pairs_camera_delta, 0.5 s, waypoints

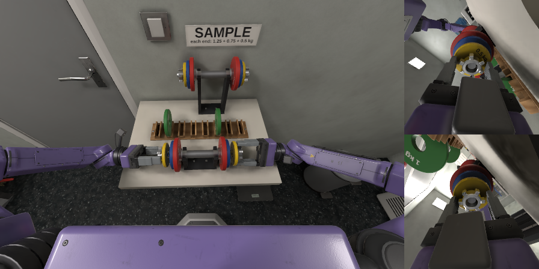R 138 68 577, -100 2 -1, 2 94 35, 68. L -153 75 572, 100 -2 1, -2 -33 94, 68. Base. Head 0 57. Camera 1440, 0 -54 -84

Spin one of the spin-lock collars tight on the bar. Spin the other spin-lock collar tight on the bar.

R: position x=+0 y=+0 z=+0 rotation rx=+56.1 ry=-1.7 rz=+1.0 grip=-23 | L: position x=+0 y=+0 z=+0 rotation rx=-56.2 ry=+1.2 rz=-0.8 grip=-23
